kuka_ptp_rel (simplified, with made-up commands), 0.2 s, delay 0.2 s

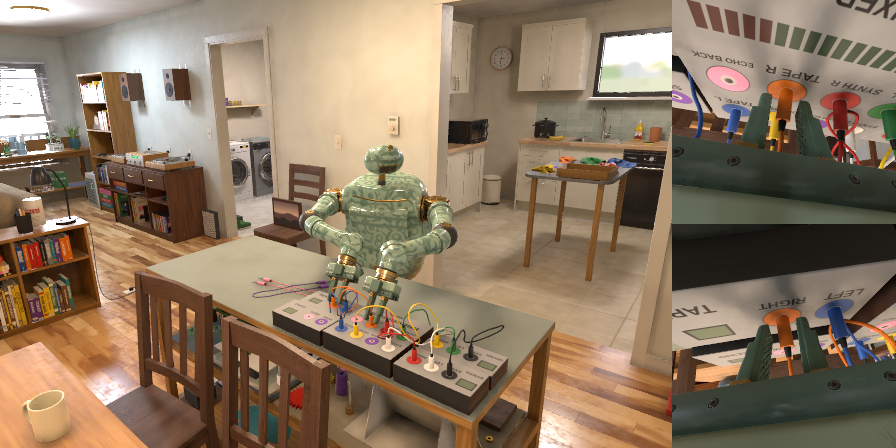R joints 103 -3 -93 65 74 -88 105, 700 54 67, 66 -2 -75, 6 100 2, 27. L joints 102 26 -82 50 95 -69 30, 801 235 83, 55 -13 -82, 25 97 2, 27. Torso joints 187. Base. Camera 1964 737 758, -85 -45 -28, -46 89 -3

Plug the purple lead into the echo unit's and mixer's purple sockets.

R: PTP_REL {A1 1.93, A2 1.30, A3 1.03, A4 5.03, A5 2.90, A6 -4.67, A7 3.66}
L: PTP_REL {A1 1.68, A2 3.58, A3 0.04, A4 6.70, A5 0.62, A6 -3.18, A7 4.28}
